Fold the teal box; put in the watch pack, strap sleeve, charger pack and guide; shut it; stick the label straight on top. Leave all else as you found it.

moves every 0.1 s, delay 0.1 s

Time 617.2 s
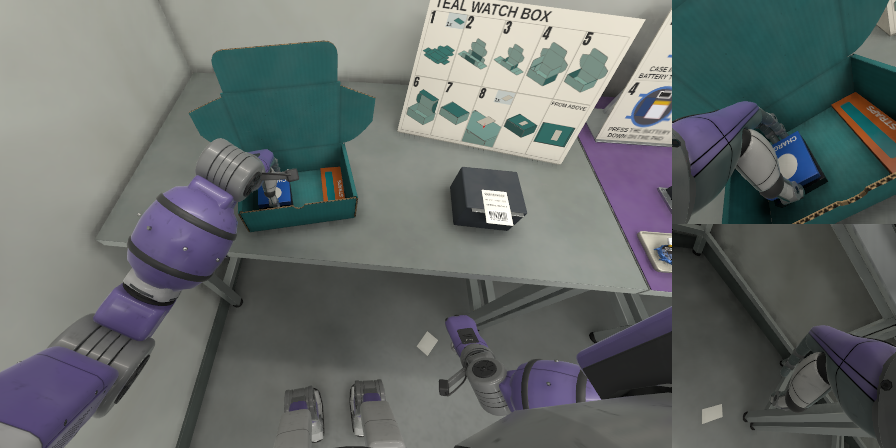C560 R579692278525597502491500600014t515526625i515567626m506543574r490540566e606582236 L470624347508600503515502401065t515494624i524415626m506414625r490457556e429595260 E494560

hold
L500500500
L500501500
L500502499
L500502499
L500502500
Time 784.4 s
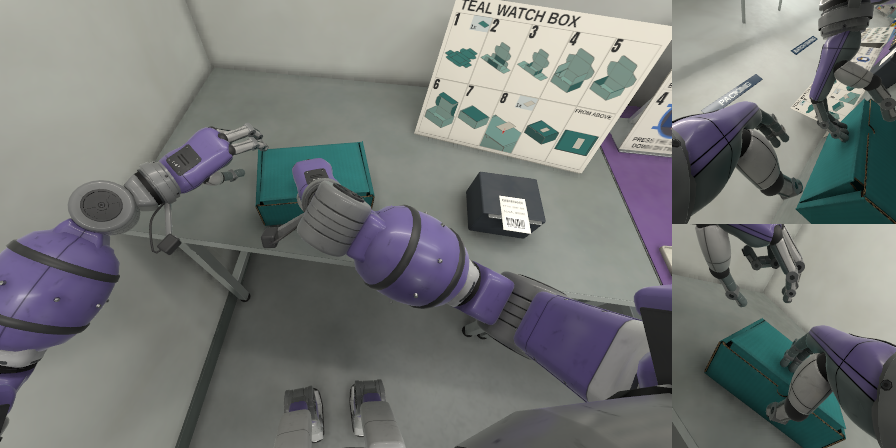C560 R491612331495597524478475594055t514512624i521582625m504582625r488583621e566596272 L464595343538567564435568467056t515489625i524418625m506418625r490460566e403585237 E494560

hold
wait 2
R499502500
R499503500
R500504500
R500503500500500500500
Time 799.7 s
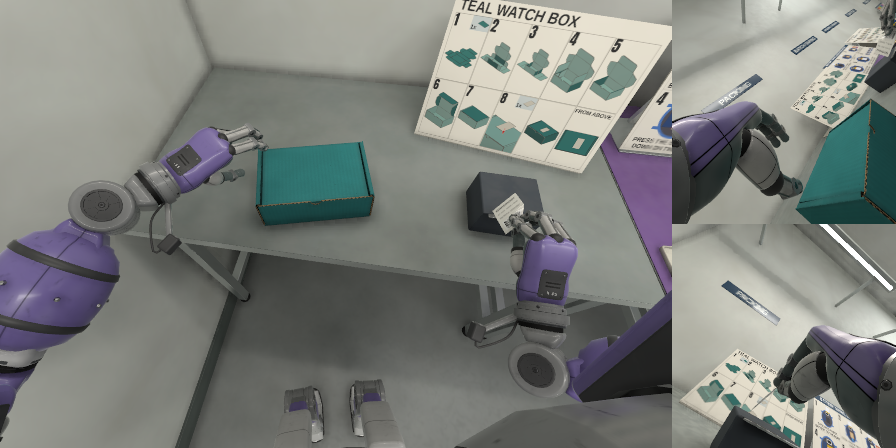C560 R580600312516534593505406533000t511543623i520547624m504550625r488547622e622558237 L464595343538567564435568467056t515489625i524418625m506418625r490460566e403585237 E494560

R494495501500499501500t511517493m501494497
R498498500
hold
hold
R489499505500501504500 L504500504498502503500t500498500i500503500m500503500
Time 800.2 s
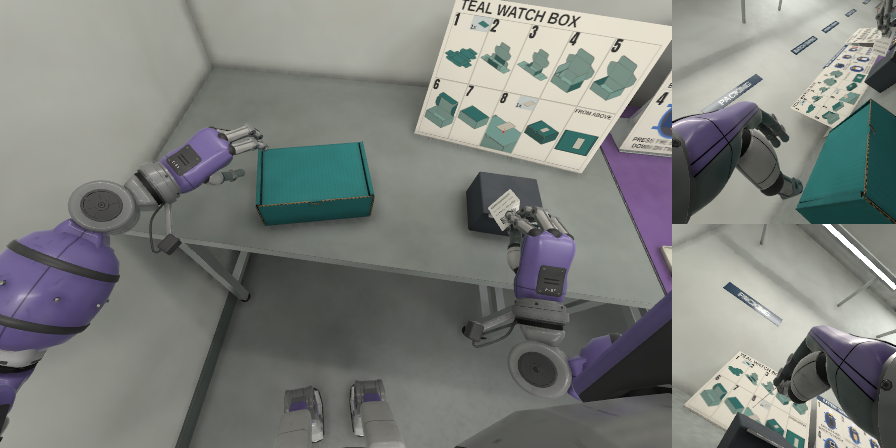C560 R578599312515534593506406534000t512543623i520547624m504550625r488547622e622558238 L464595343538567564435568467056t515489625i524418625m506418625r490460566e403585237 E494560

R477497510499502508500t512518492m500493496 L507499507496504505500t500492500i500508500m500508500
R473497513499503509500 L508500509494505506500t500489500i500512500m500512500
R473498512500503509500e483528501 L508501508494505507500t500489500i500512500m500512500
R473497511500503510500t513518493m501495498 L509501508494504507500t500489500i500512500m500512500
R472496511499502510500 L509500508495504506500t500490500i500505500m500505500
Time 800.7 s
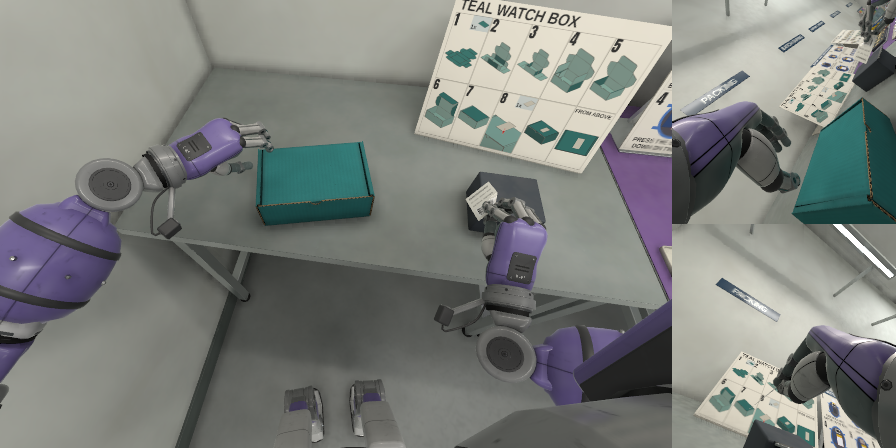C560 R567598317515536592519408534000t512543623i520547624m503549624r488547622e616569237 L467595346535574557427560467035t515479625i524429625m506429625r490460566e401582246 E494560

R472497511499502510500 L509501508495505506500t500496500i500504500m500505500
R472497512500503510500 L508501509494505506500t500499499i500501500m500501500
R473497512500503509500 L508501509494504506500t500495498i500504499m500504499r500500499
R473497512500502509500t514519492m501494497 L509500508495504507500t500498500i500501500m500501500
R474497511500502510500 L510500508495505507500t500494499i500502499m500502499
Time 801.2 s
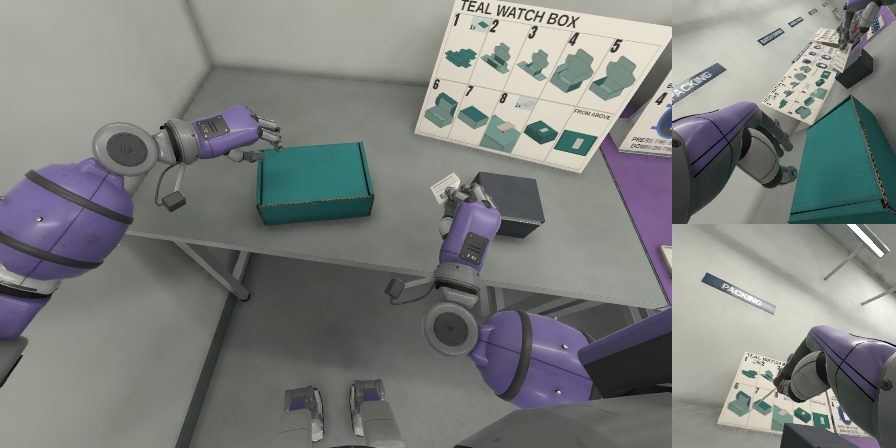C560 R552597324513539591537413532000t512543623i520547624m503549625r488547622e603585239 L472596350530583546418548468020t515471624i524436625m506436625r490460566e403580258 E494560

R474497511500502510500 L509500508495505506500t501490498i499504499m500504499r500500497
R473498511500502510500 L509500508494505506500t500501500i500499500m500499500r500500501
R473499511499502510500e468519511 L509500508494504506500i500498501m500498501r500500501
R471501511499503509500 L510500509495504506500
R469503511500503509500 L509501509495505507500
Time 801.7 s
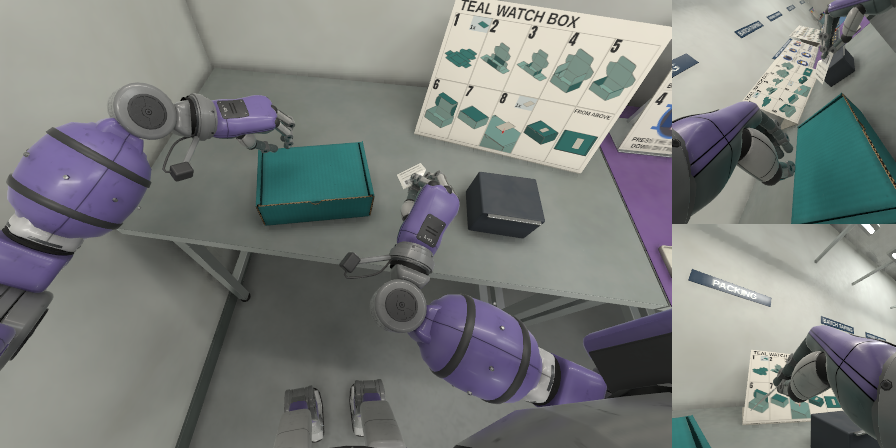C560 R536595331509542590555422530000t512543623i520547624m504549625r488547622e582598244 L477597354523591534410533472015t515468624i523437625m506437625r490460566e409576272 E494560

R468503512500503510500 L509500509495505507500
R470505512499502510500 L510501508494504506500
R470505512500502510500e465506512 L510500508494504506500
R470505511500502510500 L510500509495505506500
R470504511499503510500 L510500509495505507500
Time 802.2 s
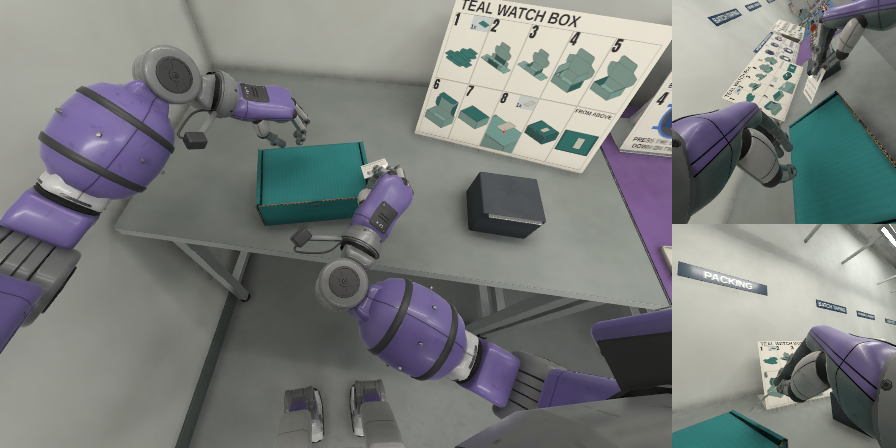C560 R519598337507543590570434526000t512543623i520547624m504549625r488547622e561603250 L482597359514596523405519477018t515469624i523436625m506437625r490460566e417570284 E494560

R471505510499503510500 L510502508495504507500
R470504510500502510500 L510500509495504506500
R470505511500502509500 L509501509495504506500
R470509513499502508500e469495516 L509500508495505506500
R474513513499502507500t514519491i499488494m501493496e478493522 L508500508495504506500
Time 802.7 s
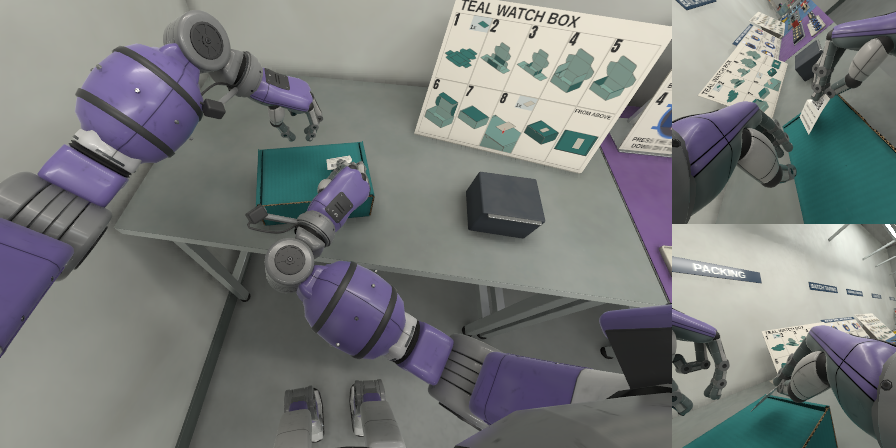C560 R503601344504544590582447523000t512543623i520547624m504549625r488547622e542603256 L487598363503599513401505484018t515469624i523436625m506437625r490460566e427564294 E494560

R485509508 L505500505497502504500
hold
hold
L500500499500500500500
hold
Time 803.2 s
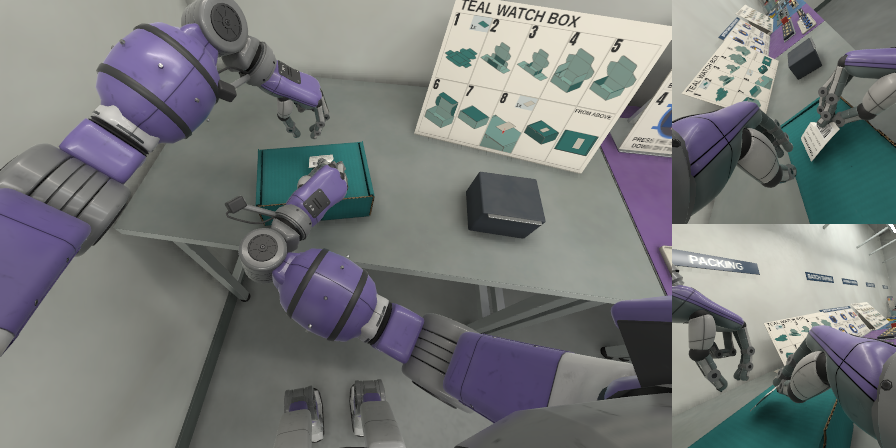C560 R498604346503545589584451522000t513543623i521546624m504548625r488547622e539601260 L488598364499600509401500487018t515469624i523436625m506437625r490460566e430562297 E494560

R501501502500500501500e503499505
R501502502
R500503502500499501500e505499508
R500502501
R501502502500500501500t514520491i498490495
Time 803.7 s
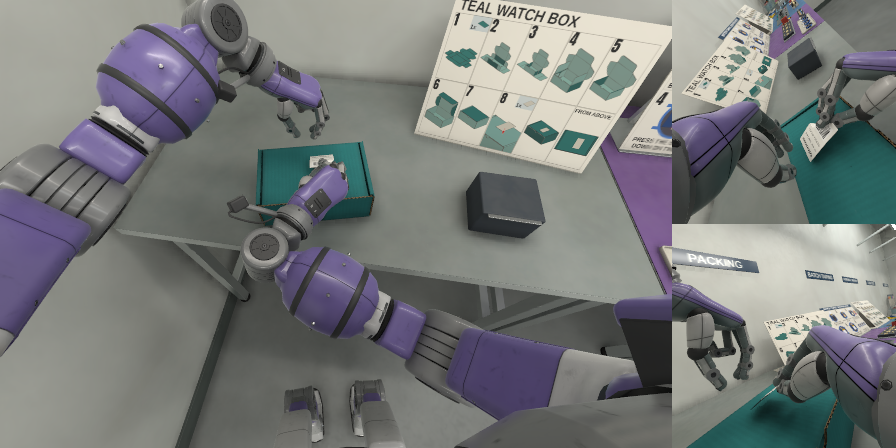C560 R498604347502545590585452522000t513543623i521546624m504548625r488547622e540601262 L488598364499600509401500487018t515469624i523436625m506437625r490460566e430562297 E494560

R501502501500500501500
R500502501500500501500
R500502502500500501500
R500503502500500501500
R501503502500500501500
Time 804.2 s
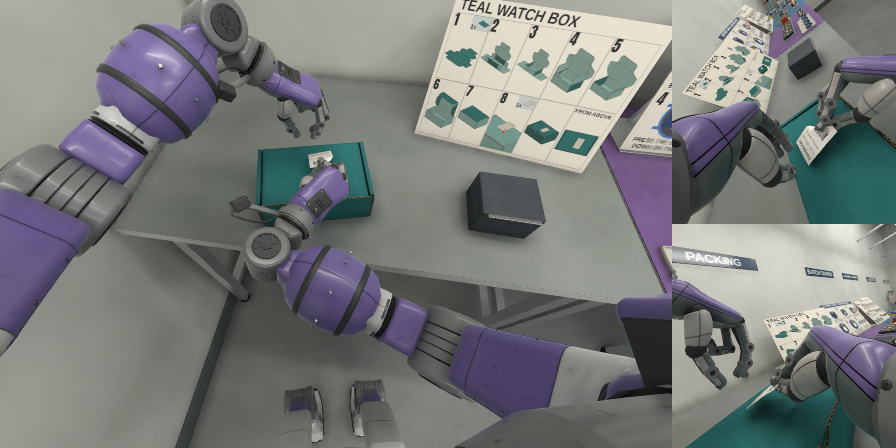C560 R498605348501544590586454522000t515543623i525545624m504547624r488547622e541601263 L488598364499600509401500487018t515469624i523436625m506437625r490460566e430562297 E494560

hold
hold
hold
R500500500500501501500t510516493i495492496m500496498 L503502500
R500501499t508514495i495493497m500497499 L505505500
R500501499499501501500t508512496 L506507499
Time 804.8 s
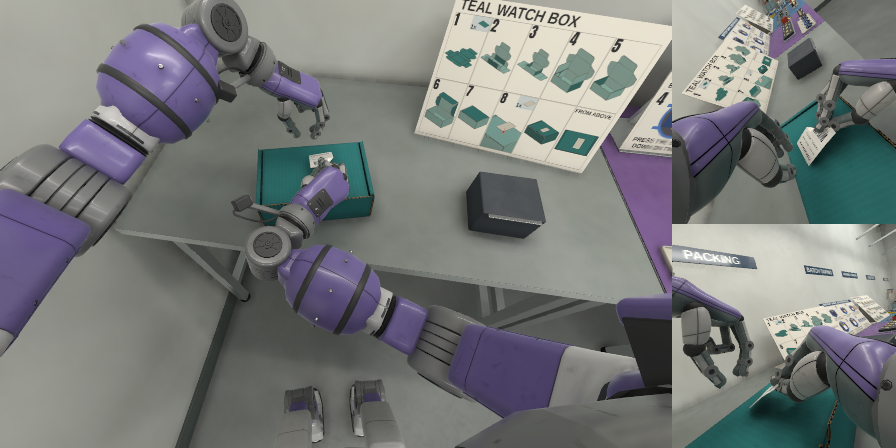C560 R498606348501544590586455522000t515543623i525545624m504547624r488547622e541601263 L489598364499600509401500487018t515469624i523436625m506437625r490460566e430562297 E494560

R501501500499502501500t507509496i495491496m501498499e499498503 L505507499
R500501500499502502500t507509497i497491497 L506507499
R500501500499502502500t507509497i498492497e500498505 L506507499
L506507499
R500500500499501501500t507508497 L506505499
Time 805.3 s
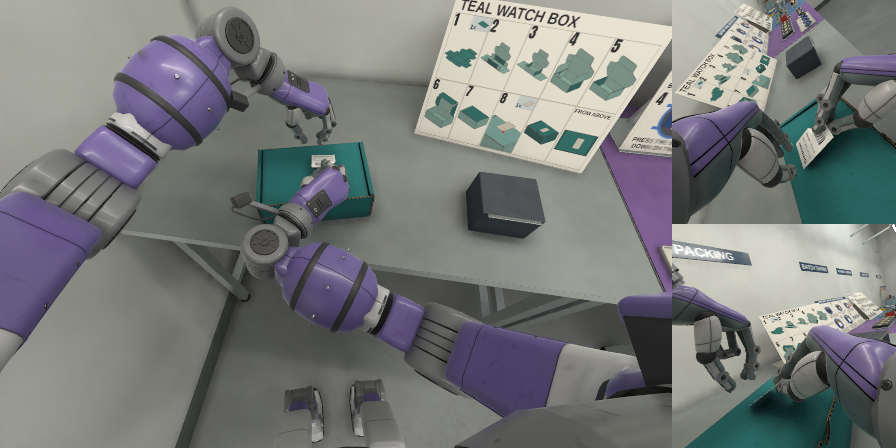C560 R498607348502546589588458520000t514544623i522549625m504547624r488547622e540600264 L492603363499600509401500487018t515469624i523436625m506437625r490460566e433564297 E494560

R500501499499502501500e499499503 L506505499
R500501499499502501500m500498499 L505505498
Ri498492497 L502504499
hold
hold
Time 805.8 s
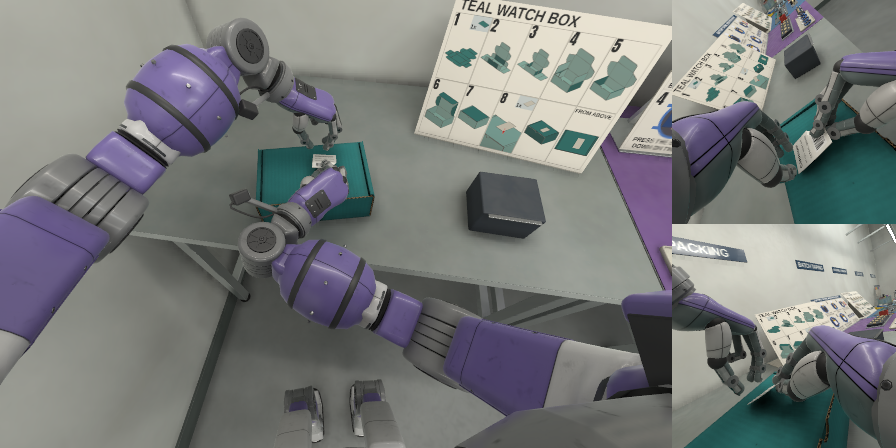C560 R499607348504547588589459518000t514544623i522549625m504547624r488547622e539600265 L495605363499600509401500487018t515469624i523436625m506437625r490460566e434565296 E494560

hold
R500500499500499499500
R499501499500497499500
R499501499500496498500
R500501500500497498500
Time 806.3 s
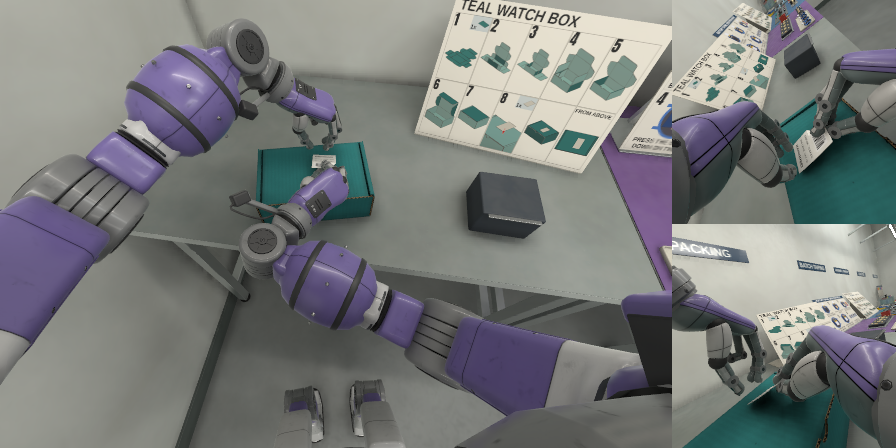C560 R498607347502547588588458521000t514543623i522549625m504547624r488547622e541600265 L495605363499600509401500487018t515469624i523436625m506437625r490460566e434565296 E494560

R500500500500497498500
R499500499500497498500
R500501499500498499500t507508498m500499500
hold
R500500500
